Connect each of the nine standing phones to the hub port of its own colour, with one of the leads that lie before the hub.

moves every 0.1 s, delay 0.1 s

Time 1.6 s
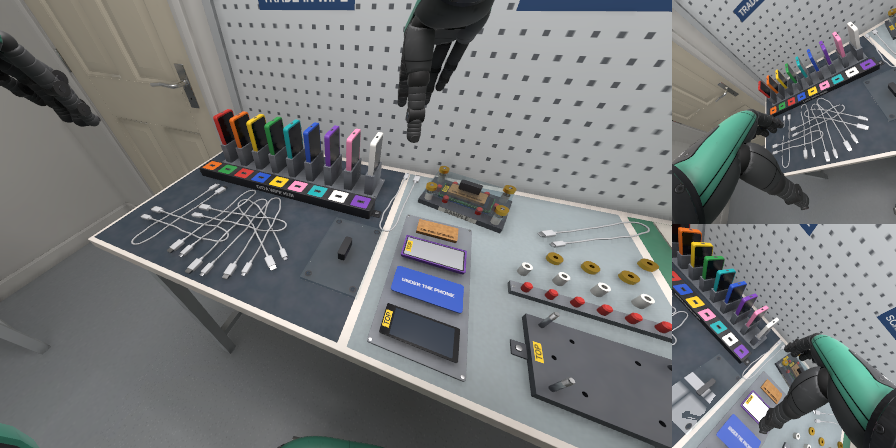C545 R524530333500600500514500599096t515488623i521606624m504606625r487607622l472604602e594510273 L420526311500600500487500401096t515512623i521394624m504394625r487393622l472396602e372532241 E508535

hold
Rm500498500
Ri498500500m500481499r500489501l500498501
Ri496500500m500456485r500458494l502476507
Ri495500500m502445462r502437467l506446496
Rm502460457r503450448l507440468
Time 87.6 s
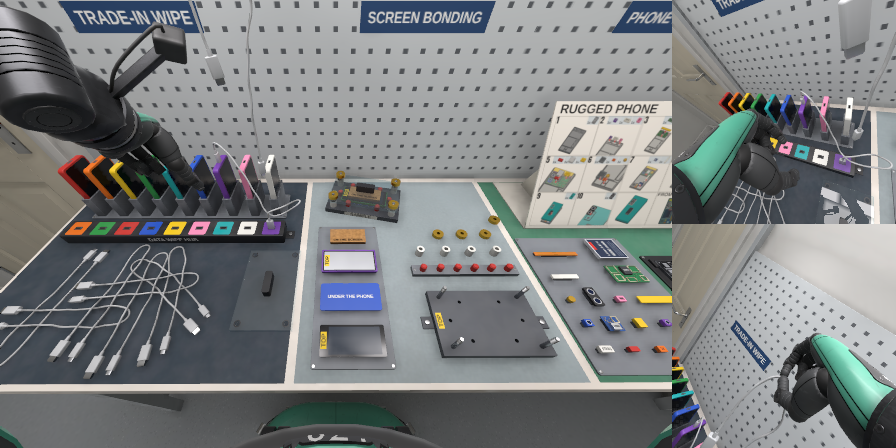C549 R460492356465582544449443565000t518539607i519552608m507544565r490542557l478541552e566499292 L440561332521596517564500423026t515481624i515425625m506457574r490459566l479461559e377516252 E500543

R472488497500499500500
R477490497500499500500
R483493497
R488495498 L501501499
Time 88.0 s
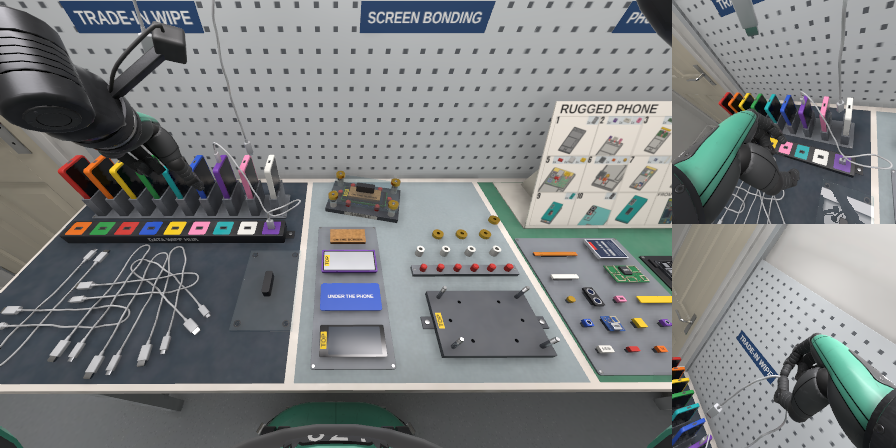C549 R449487355464583544448444564000t518539607i519552608m507544565r490542557l478541552e553496291 L440561332521596517564500423026t515481624i515425625m506457574r490459566l479461559e377516252 E500543

R493496499 L502501499
hold
R500499500500499500500
hold
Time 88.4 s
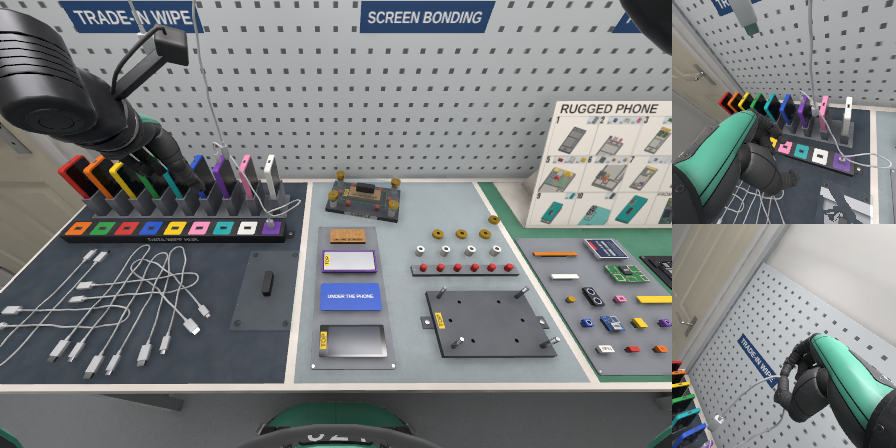C549 R446486355464582544448443564000t518539607i519552608m507544565r490542557l478541552e549495291 L440561332521596517564500423026t515481624i515425625m506457574r490459566l479461559e377516253 E500543

R500500500
hold
hold
hold
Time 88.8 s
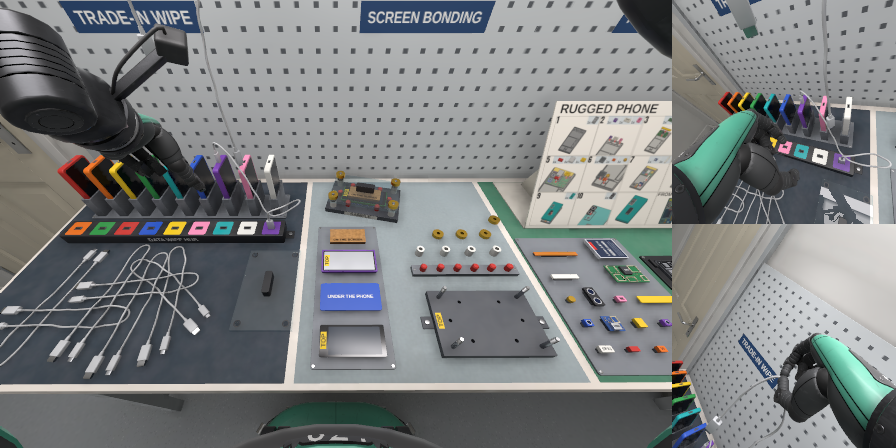C549 R446486355464583543447444564000t518539607i519552608m507544565r490542557l478541552e549495291 L440561332521596517564500423026t515481624i515425625m506457574r490459566l479461559e377516253 E500543

hold
hold
hold
hold
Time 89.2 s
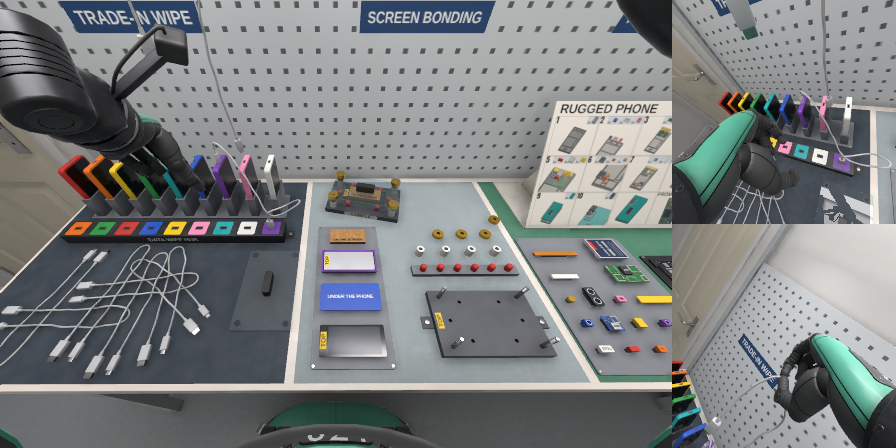C549 R446486355464583543447444564000t518539607i519552608m507544565r490542557l478541552e549495291 L440561332521596517564500423026t515481624i515425625m506457574r490459566l479461559e377516253 E500543

hold
hold
hold
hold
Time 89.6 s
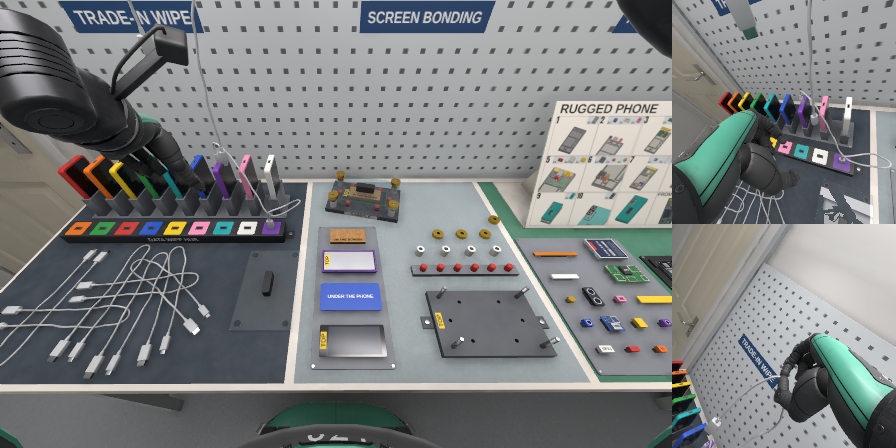C549 R446486355464583543447444564000t518539607i519552608m507544565r490542557l478541552e549495291 L440561332521596517564500423026t515481624i515425625m506457574r490459566l479461559e377516253 E500543

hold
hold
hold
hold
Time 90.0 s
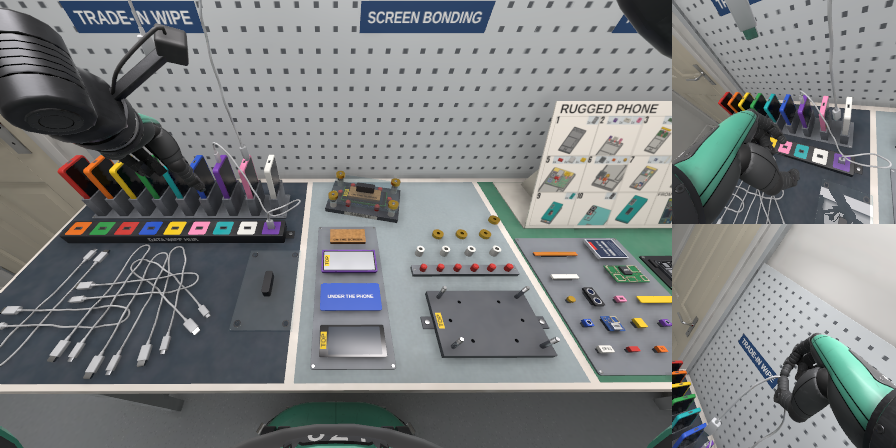C549 R446486355464583543447444564000t518539607i519552608m507544565r490542557l478541552e549495291 L440561332521596517564500423026t515481624i515425625m506457574r490459566l479461559e377516253 E500543

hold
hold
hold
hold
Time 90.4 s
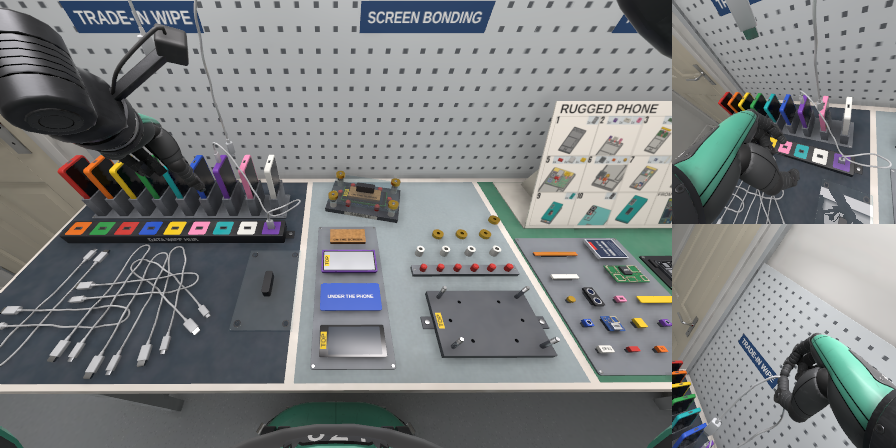C549 R446486355464583543447444564000t518539607i519552608m507544565r490542557l478541552e549495291 L440561332521596517564500423026t515481624i515425625m506457574r490459566l479461559e377516253 E500543

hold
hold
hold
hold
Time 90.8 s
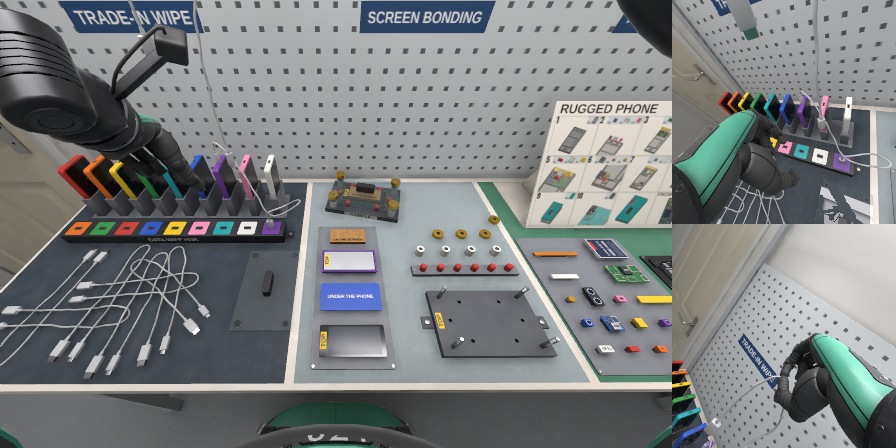C549 R446486355464583543447444564000t518539607i519552608m507544565r490542557l478541552e549495291 L440561332521596517564500423026t515481624i515425625m506457574r490459566l479461559e377516253 E500543

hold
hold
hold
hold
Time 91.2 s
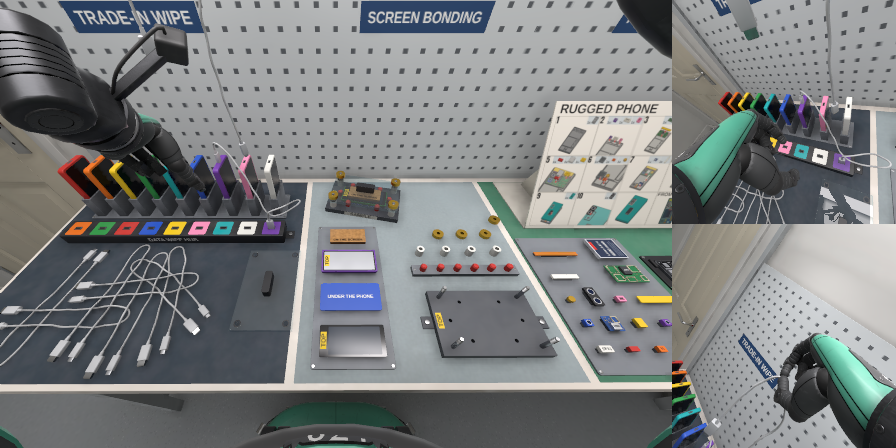C549 R446486355464583543447444564000t518539607i519552608m507544565r490542557l478541552e549495291 L440561332521596517564500423026t515481624i515425625m506457574r490459566l479461559e377516253 E500543

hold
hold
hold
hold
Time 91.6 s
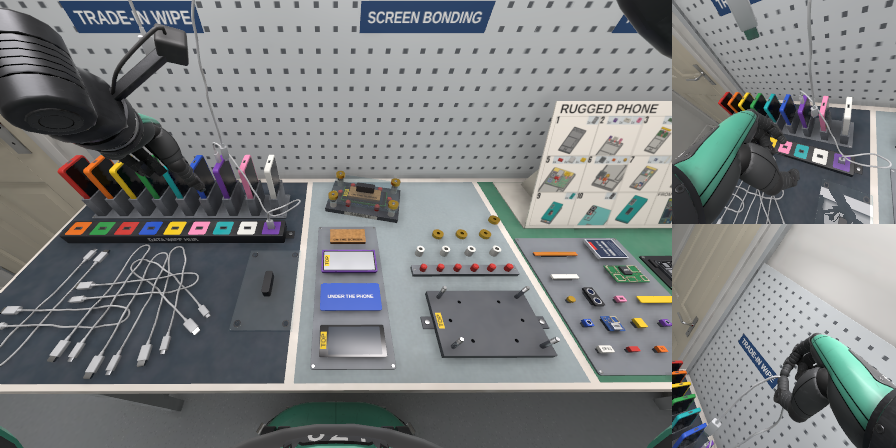C549 R446486355464583543447444564000t518539607i519552608m507544565r490542557l478541552e549495291 L440561332521596517564500423026t515481624i515425625m506457574r490459566l479461559e377516253 E500543

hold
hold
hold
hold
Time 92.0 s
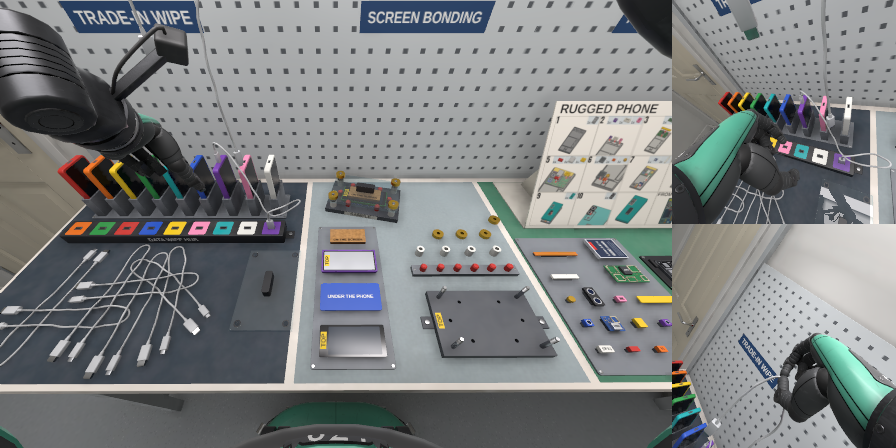C549 R446486355464583543447444564000t518539607i519552608m507544565r490542557l478541552e549495291 L440561332521596517564500423026t515481624i515425625m506457574r490459566l479461559e377516253 E500543

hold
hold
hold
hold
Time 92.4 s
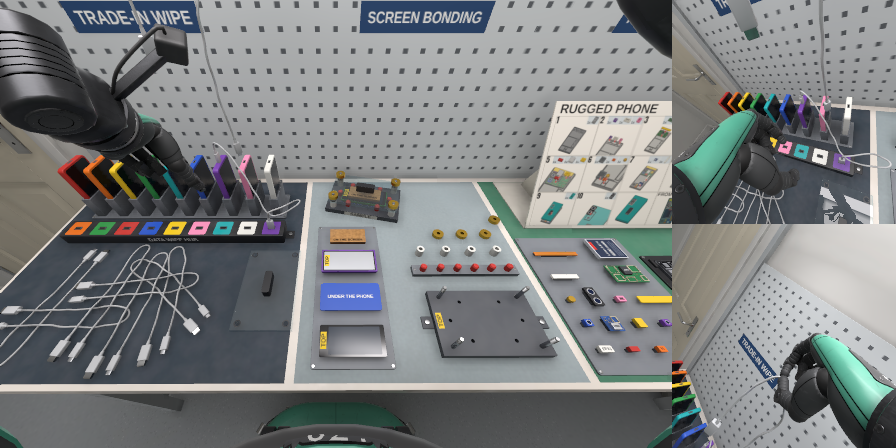C549 R446486355464583543447444564000t518539607i519551608m507544565r490542557l478541552e549495291 L440561332521596517564500423026t515481624i515425625m506457574r490459566l479461559e377516253 E500543

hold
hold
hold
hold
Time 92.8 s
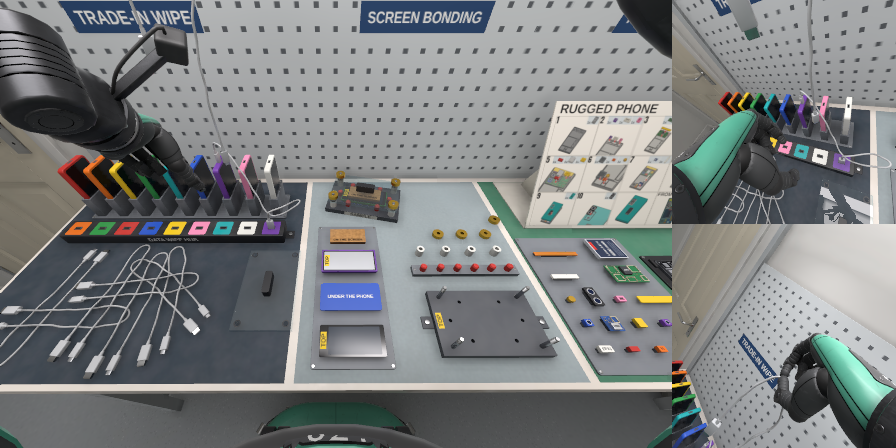C549 R446486355464583543447444564000t518539607i519552608m507544565r490542557l478541552e549495291 L440561332521596517564500423026t515481624i515425625m506457574r490459566l479461559e377516253 E500543

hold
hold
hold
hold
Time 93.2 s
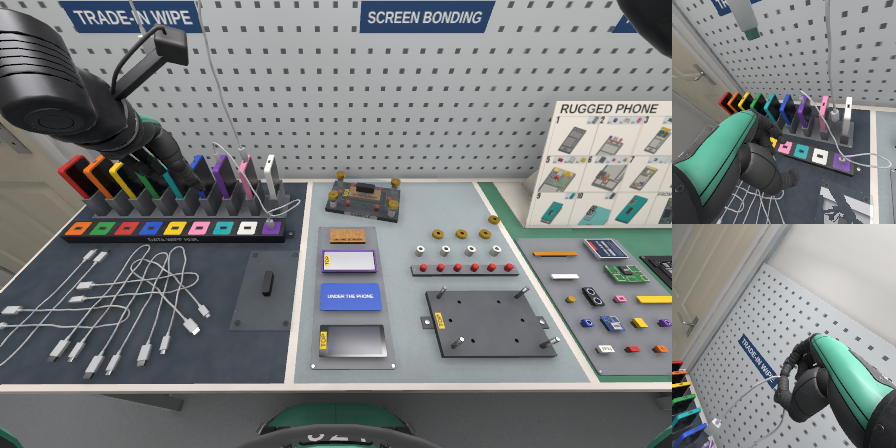C549 R446486355464583543447444564000t518539607i519552608m507544565r490542557l478541552e549495291 L440561332521596517564500423026t515481624i515425625m506457574r490459566l479461559e377516253 E500543

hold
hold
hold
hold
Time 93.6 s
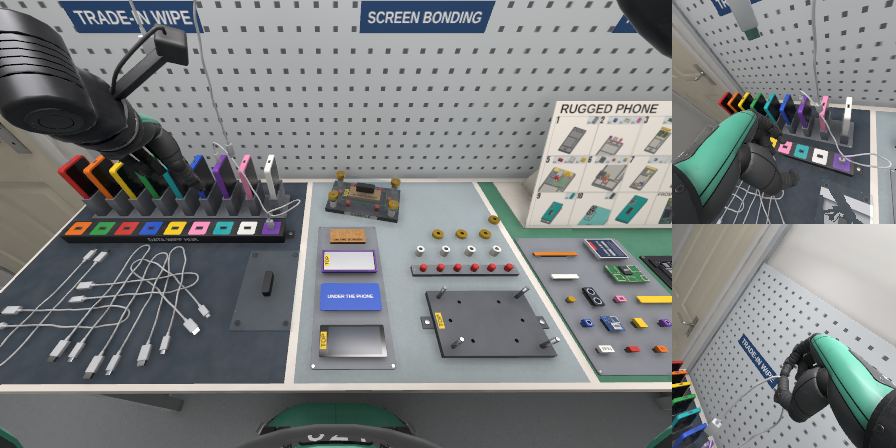C549 R446486355464583543447444564000t518539607i519552608m507544565r490542557l478541552e549495291 L440561332521596517564500423026t515481624i515425625m506457574r490459566l479461559e377516253 E500543

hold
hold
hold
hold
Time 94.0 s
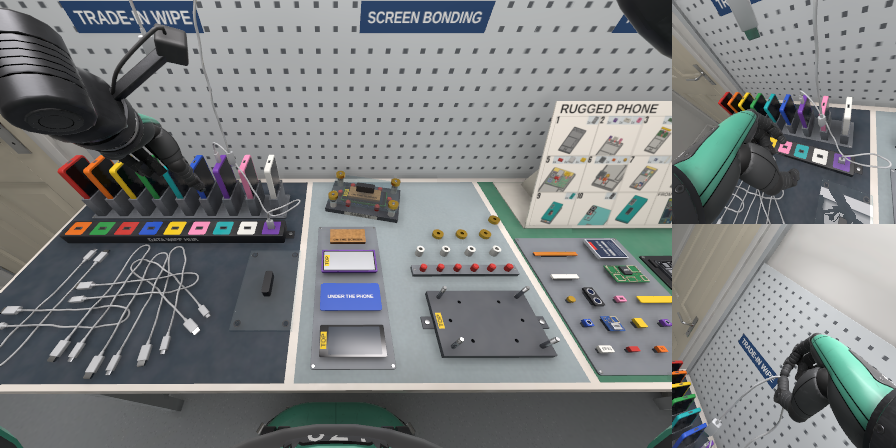C549 R446486355464583543447444564000t518539607i519552608m507544565r490542557l478541552e549495291 L440561332521596517564500423026t515481624i515425625m506457574r490459566l479461559e377516253 E500543

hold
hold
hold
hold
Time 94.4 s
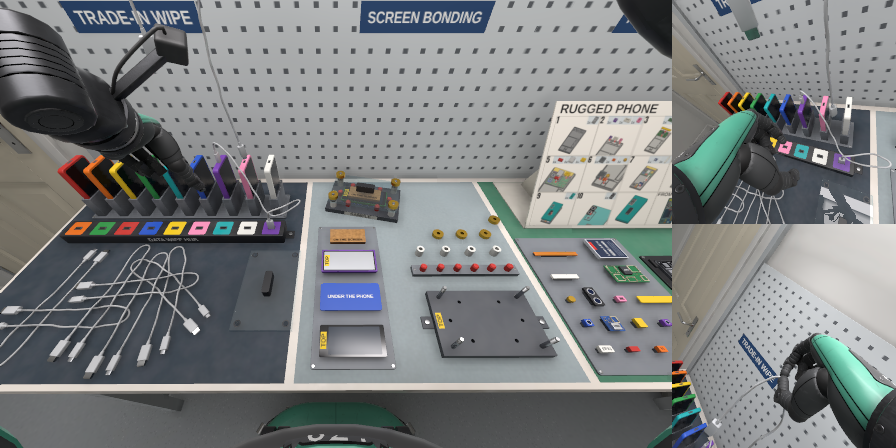C549 R446486355464583543447444564000t518539607i519552608m507544565r490542557l478541552e549495291 L440561332521596517564500423026t515481624i515425625m506457574r490459566l479461559e377516253 E500543

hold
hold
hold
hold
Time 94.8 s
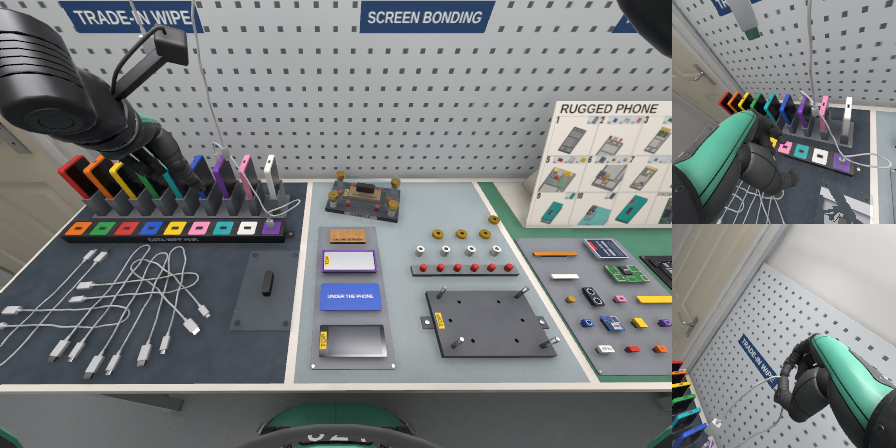C549 R446486355464583543447444564000t518539607i519552608m507544565r490542557l478541552e549495291 L440561332521596517564500423026t515481624i515425625m506457574r490459566l479461559e377516253 E500543

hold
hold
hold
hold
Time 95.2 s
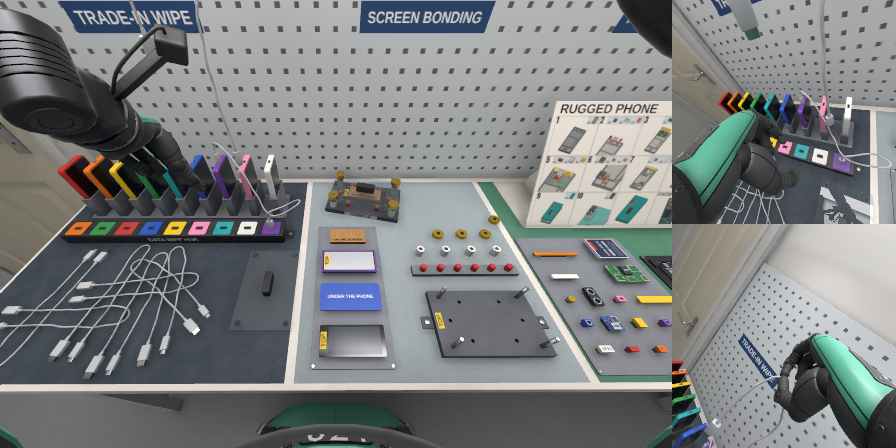C549 R446486355464583543447444564000t518539607i519552608m507544565r490542557l478541552e549495291 L440561332521596517564500423026t515481624i515425625m506457574r490459566l479461559e377516253 E500543

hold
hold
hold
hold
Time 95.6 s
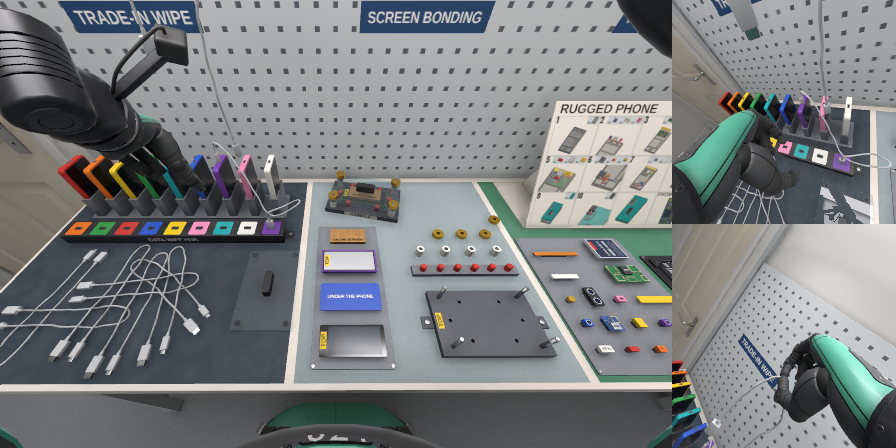C549 R446486355464583543447444564000t518539607i519552608m507544565r490542557l478541552e549495291 L440561332521596517564500423026t515481624i515425625m506457574r490459566l479461559e377516253 E500543

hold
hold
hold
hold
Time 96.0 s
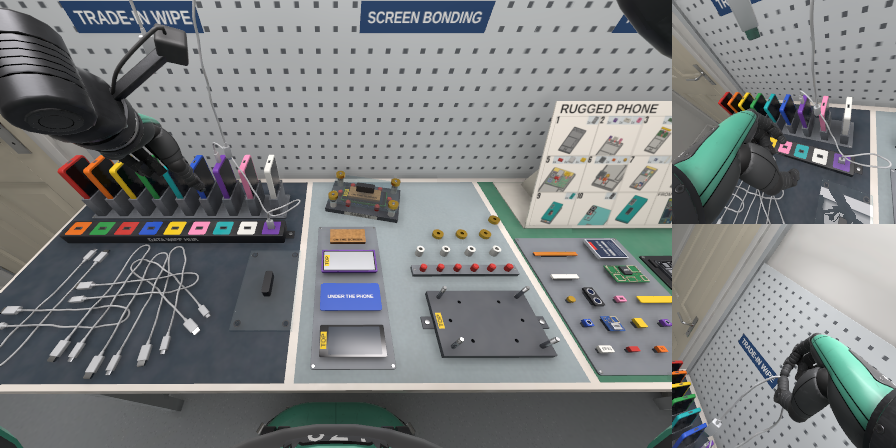C549 R446486355464583543447444564000t518539607i519552608m507544565r490542557l478541552e549495291 L440561332521596517564500423026t515481624i515425625m506457574r490459566l479461559e377516253 E500543

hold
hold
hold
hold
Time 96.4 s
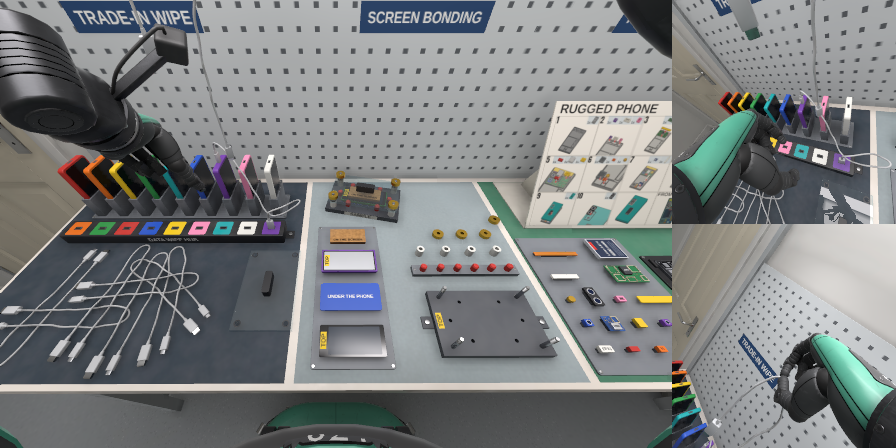C549 R446486355464583543447444564000t518539607i519552608m507544565r490542557l478541552e549495291 L440561332521596517564500423026t515481624i515425625m506457574r490459566l479461559e377516253 E500543

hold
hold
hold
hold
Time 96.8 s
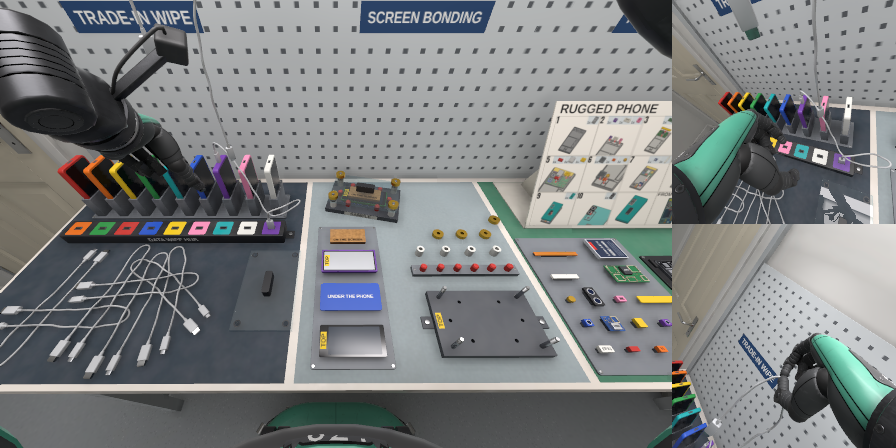C549 R446486355464583543447444564000t518539607i519552608m507544565r490542557l478541552e549495291 L440561332521596517564500423026t515481624i515425625m506457574r490459566l479461559e377516253 E500543

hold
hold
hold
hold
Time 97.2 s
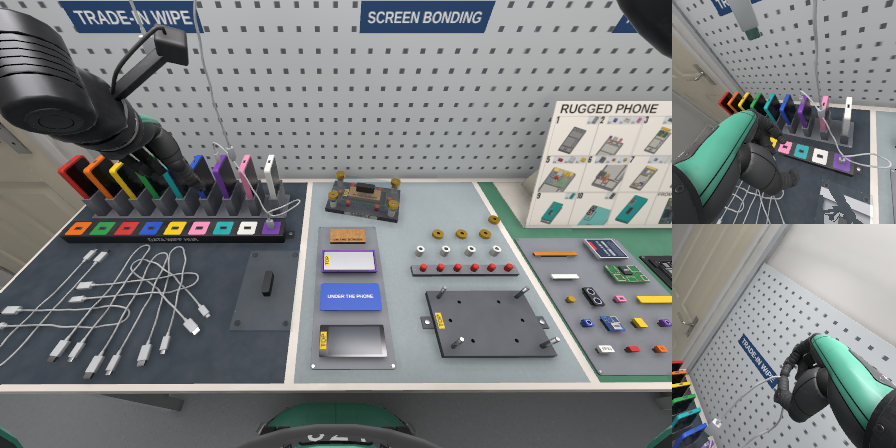C549 R446486355464583543447444564000t518539607i519552608m507544565r490542557l478541552e549495291 L440561332521596517564500423026t515481624i515425625m506457574r490459566l479461559e377516253 E500543

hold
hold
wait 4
L502499506
L504499513501500501500
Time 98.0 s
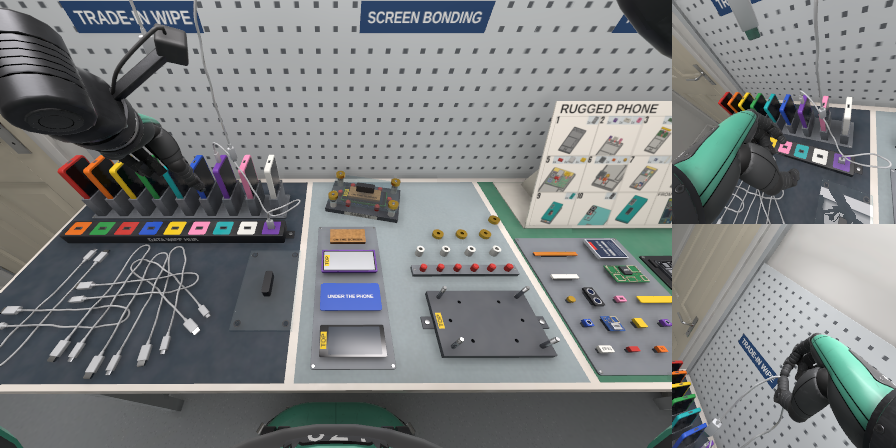C549 R446486355464583543447444564000t518539607i519552608m507544565r490542557l478541552e549495291 L440561332521596517564500423026t515481624i515425625m506457574r490459566l479461559e377516253 E500543

L507499522
L508499528501501502500
L509499531
L509498529501501501500
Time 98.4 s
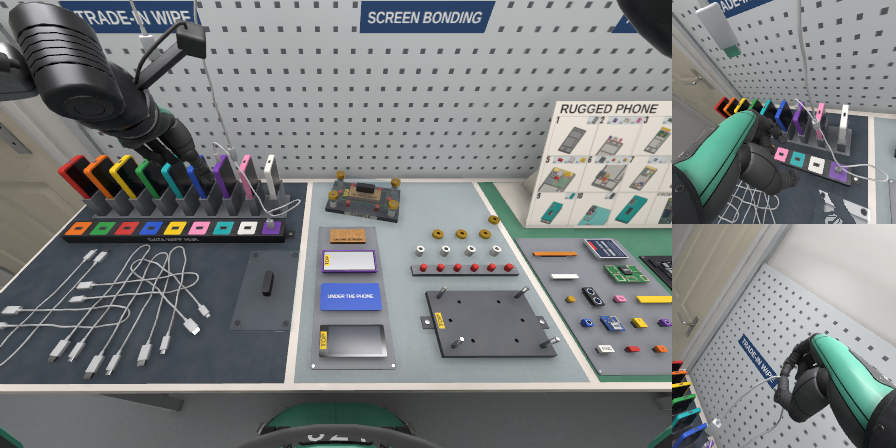C549 R446486355464583543447444564000t518539607i519552608m507544565r490542557l478541552e549495291 L443561340520596518563501423026t515481624i515425625m506457574r490459566l479461559e381512259 E500543

L509498525501500501500e514489518
L508498521t500497500i500502500e514490516
L508499516t500495500i500504500
L508500512t500495500i500504500
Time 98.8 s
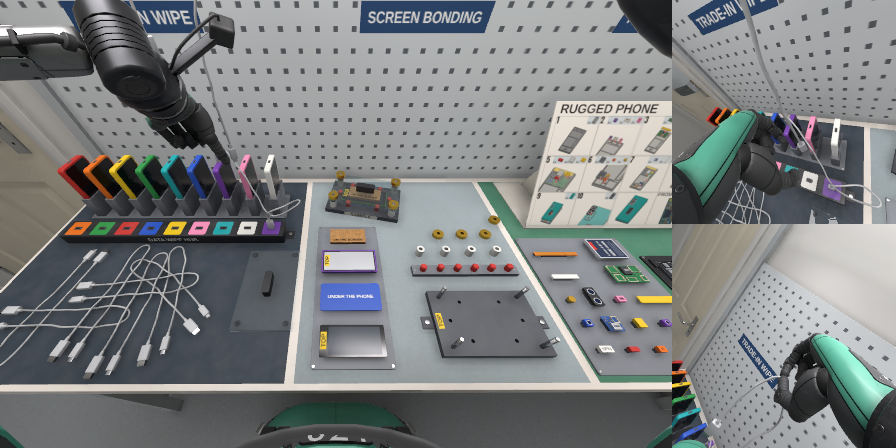C549 R446486355464583543447444564000t518539607i519552608m507544565r490542557l478541552e549495291 L446560351519597518563503422025t515481624i515425625m506457574r490459566l479461559e387508267 E500543

L507499509t500496500i500504500
L504499507t501500500i500501500
Lt500496499i500505499m500500499r500500499l500500499
Lt500499500i500501500m500499500r500501500l501500500
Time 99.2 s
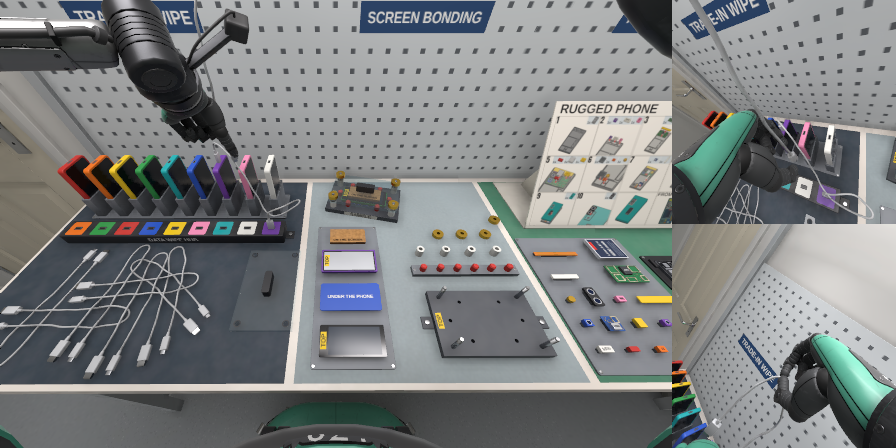C549 R446486355464583543447444564000t518539607i519552608m507544565r490542557l478541552e549495291 L449560355519596518563503422018t515476624i515430625m506457574r490459566l479461559e390507271 E500543

Lt500499500i500501500m500499500
Lt500495499i500505499m500500498r500500499l500500499
Lt500497500i500503500m500501500r499500500l500500501
L502500500t500502501i500498501m500500501l500500501
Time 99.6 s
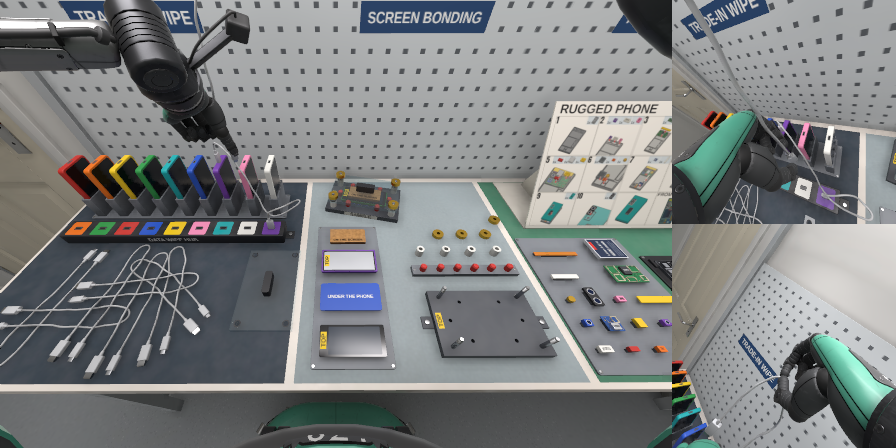C549 R446486355464583543447444564000t518539607i519552608m507544565r490542557l478541552e549495291 L449560355519596519563503422012t515472623i516434624m506456573r490460565l479461559e390507271 E500543

L503500499t500498500i500501500m500500501r499500500l500499500
Lt500500501i500501500r500500501l500499500
Lt500496500i500504500l501500500
Lt500496500r501500500l500501500
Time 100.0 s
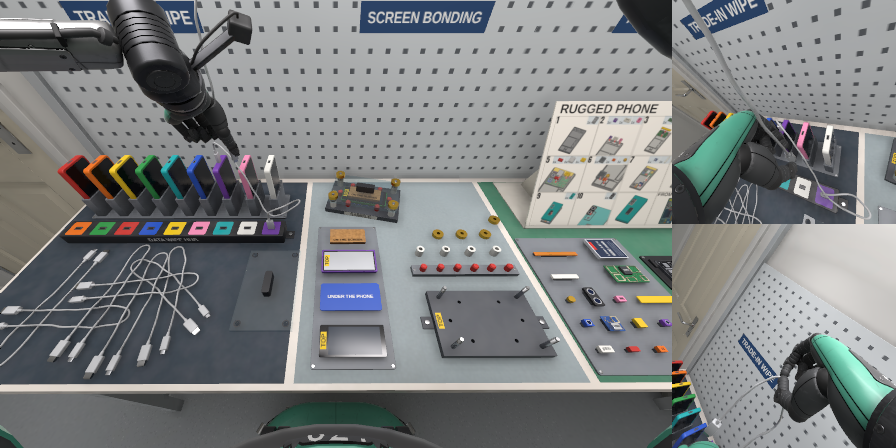C549 R446486355464583543447444564000t518539607i519552608m507544565r490542557l478541552e549495291 L450561355519596519563503422011t515472624i516434625m507457574r490460566l479460559e390507271 E500543

Lt500495500i500504500
Lt500496500i500504500
Lt500496500i500504500
Lt500496500i500504500
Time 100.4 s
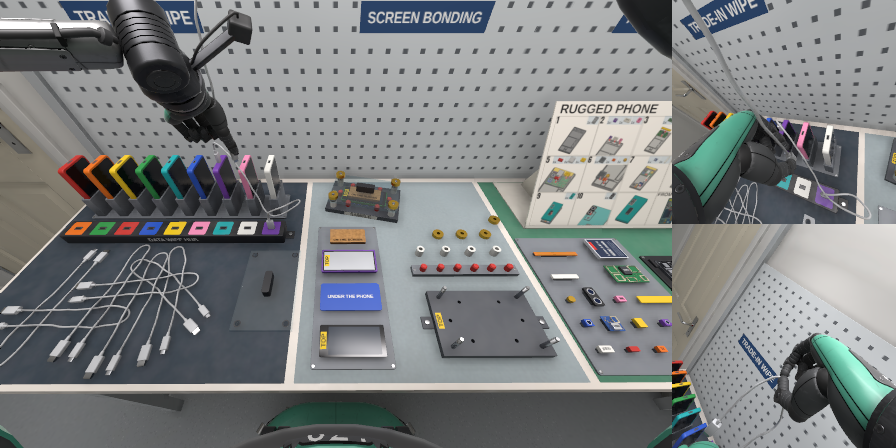C549 R446486355464583543447444564000t518539607i519552608m507544565r490542557l478541552e549495291 L450561355519596519563503422004t515466624i516438625m507457574r490460566l478461559e390507271 E500543

Lt499496500i500505500
Lt499496500i500505500
Lt500496500i501505500
Lt500496500i500505500
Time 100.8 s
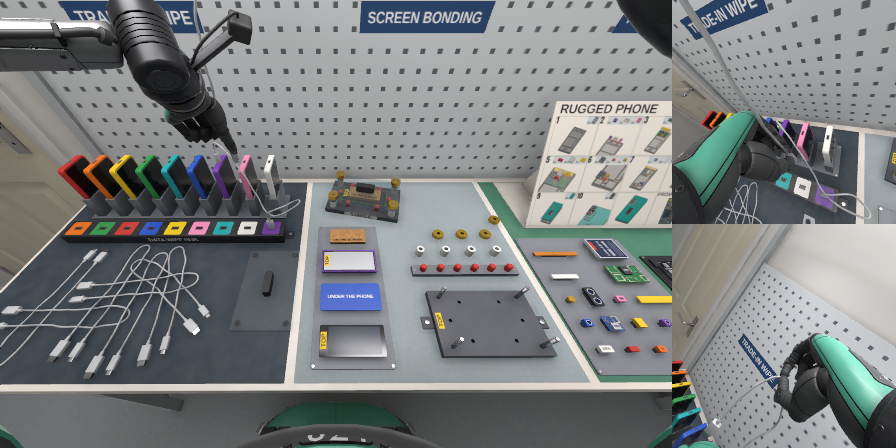C549 R446486355464583543447444564000t518539607i519552608m507544565r490542557l478541552e549495291 L450561355519596519563503422000t515462624i516444626m507457574r491460566l478461559e390507271 E500543

Lt500495500i500505500
Lt500494500i501506499
Lt500493499i501507498
Li501504499
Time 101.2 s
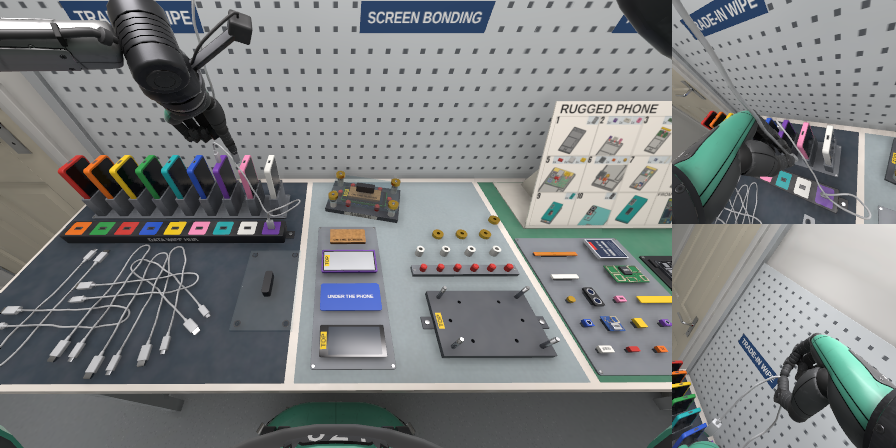C549 R446486355464583543447444564000t518539607i519552608m507544565r490542557l478541552e549495291 L450561355519596519563503422000t515460626i516446626m507457574r491460566l478461559e390507271 E500543

Lt501492497i502509497
Lt501488495i502514495m500500497r500500497l501499498
Lt501485494i502517494l501499497
Lm500500497r500500497
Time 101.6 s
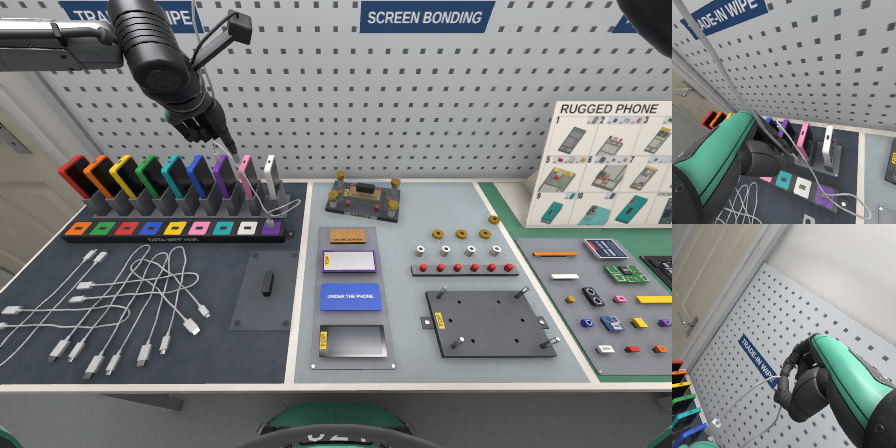C549 R446486355464583543447444564000t518539607i519552608m507544565r490542557l478541552e549495291 L450561355519596519563503422000t515460625i516446626m507457572r491460564l479461558e390507271 E500543

Lm500500497r500500497l501500498
Lm500500497l500500498
Lm500500497r500500497l500500498
Lm500500497r499500497l500500498
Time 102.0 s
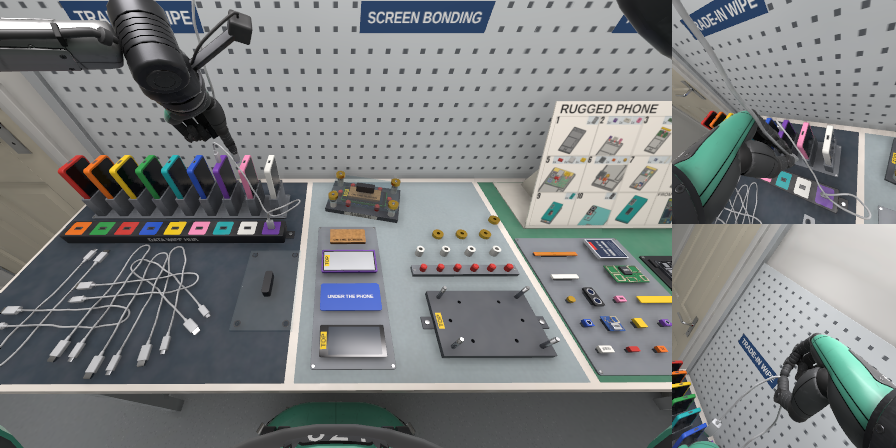C549 R446486355464583543447444564000t518539607i519552608m507544565r490542557l478541552e549495291 L450561355519596519563503422000t515461625i516448626m507456568r491460561l479460555e390507271 E500543

Lm500500497l500499498
Lm500500497r500499498l500499498
L501500500m500500497r500499498l500499498
Lm500499498
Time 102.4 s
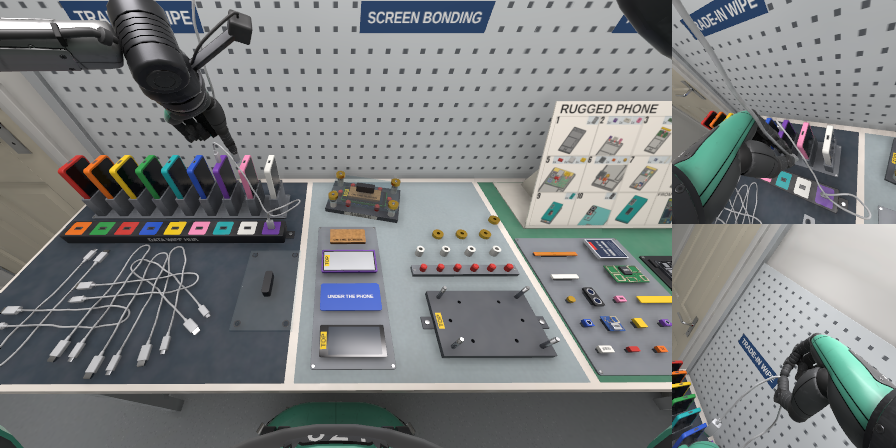C549 R446486355464583543447444564000t518539607i519552608m507544565r490542557l478541552e549495291 L450561355519596519563503422000t515461625i516448626m507456565r490460558l479459553e390507271 E500543

Lr500499499l500499499
Lm500499499l500499499
Lr500498499
R496500502 L500499500500499500500
R489503508e486499498 L501499501500497500500
R480507514e477497494 L502500504500494500500
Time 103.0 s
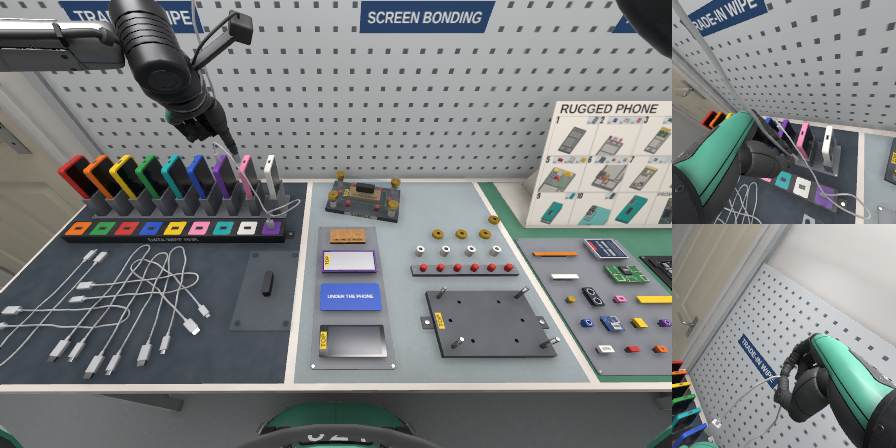C549 R446486355464583543447444564000t518539607i519552608m507544565r490542557l478541552e549495291 L450561355519596519563503422000t515461625i516448626m507455563r490457556l478458551e391507272 E500543

R473511518e467497492 L503500506499491500500
R479516517e476501495 L503500508499488500500
R494525510e500505503 L505499509499486499500
R510531504e521506509 L506500511499484499500
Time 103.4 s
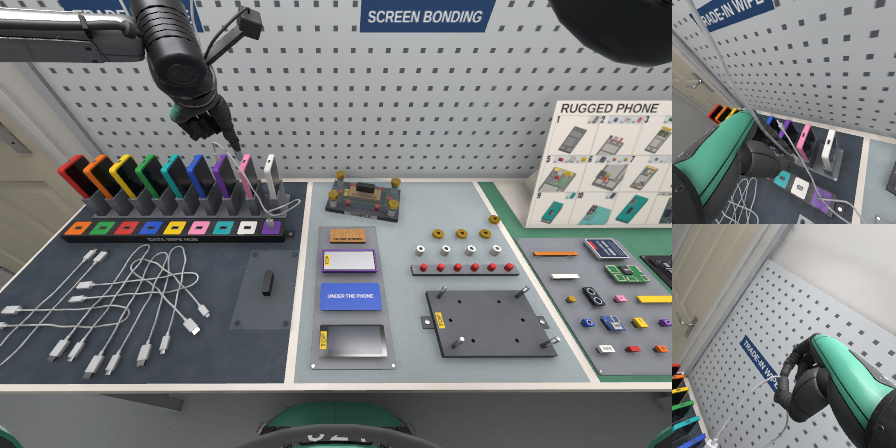C549 R437490361464583543447444564000t518539607i519552608m507544565r490542557l478541552e539495288 L451560357517597520572502430000t515461625i516448626m507455563r490457556l478458551e395505275 E500543

R518530499e530508510 L508501512499481500500
R518525497e526508509 L508502513499480500500
R514521497e522507506 L507504513499480499500
R510516497 L505506513498480499500
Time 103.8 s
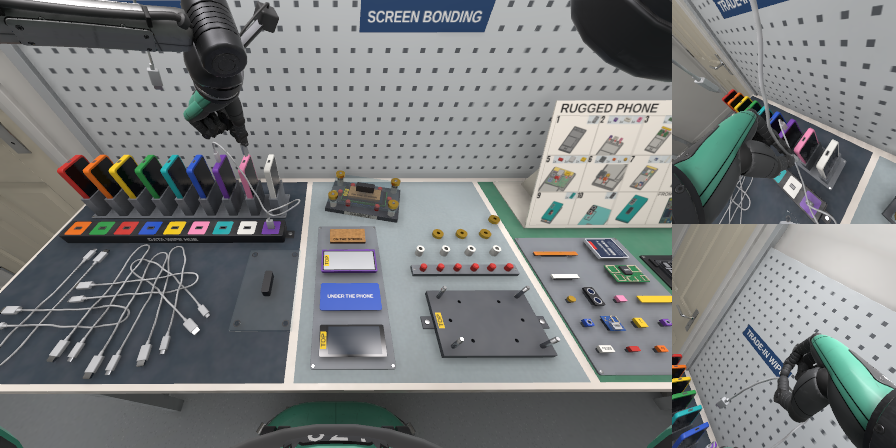C549 R442502362464582544448443564000t518539607i519551608m507544565r490542557l478541552e548498292 L453561362512597522587500450000t515461625i516448626m507455562r490457556l478458551e405503283 E500543

R506512498 L505507513498480499500
R504507498 L507508513499480499500e531504517
L507509513499480500500
L507508513499481500500
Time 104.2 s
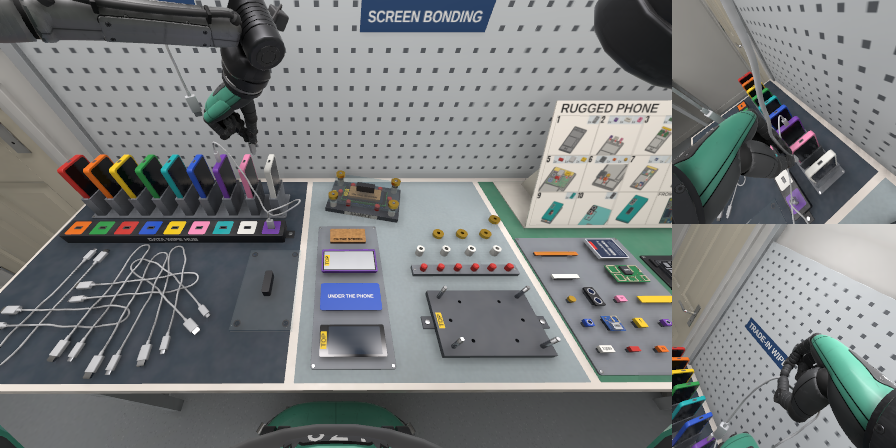C549 R445508361464582544448443564000t518539607i519552608m507544565r490542557l478541552e553499293 L456564367508597522597498477000t515461625i516448626m507455562r490457556l478458551e417505291 E500543

L506508512499481500500
L505507511499483499500
L505507510499485499500
L504505508500488499500
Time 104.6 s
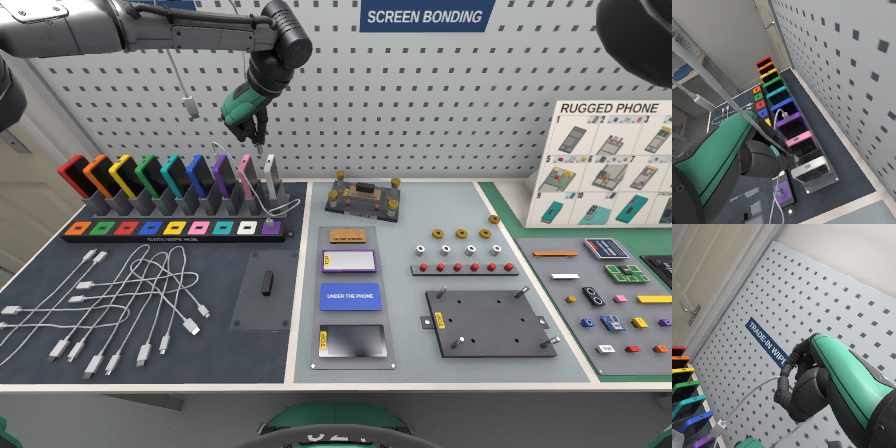C549 R446508361464582544448443564000t518539607i519552608m507544565r490542557l478541552e553499293 L458568372502598522600497503000t515461625i516448626m507455562r490457556l478458551e430510297 E500543

L504504507500490500500
L502503505500492500500
L502502504500494500500
L501501502500496500500
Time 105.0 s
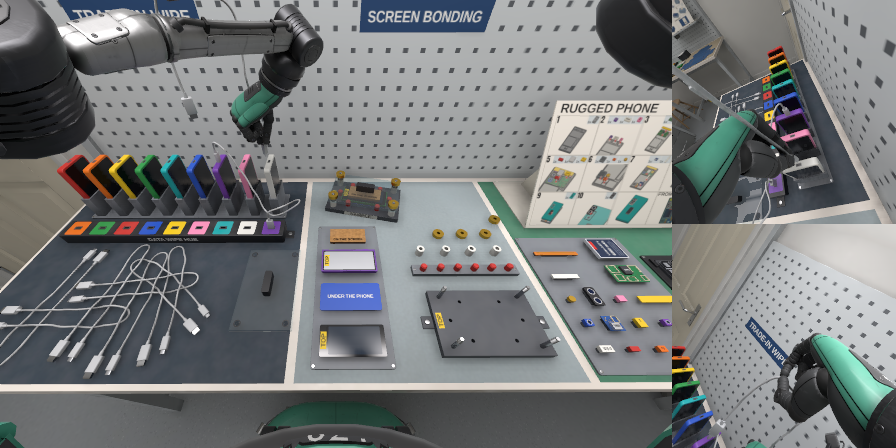C549 R446508361464583544447443564000t518539607i519552608m507544565r490542557l478541552e553499293 L460570375500598521598496518000t515461625i516448626m507455562r490457556l478458551e438514299 E500543

R500500500
L500500500
hold
hold
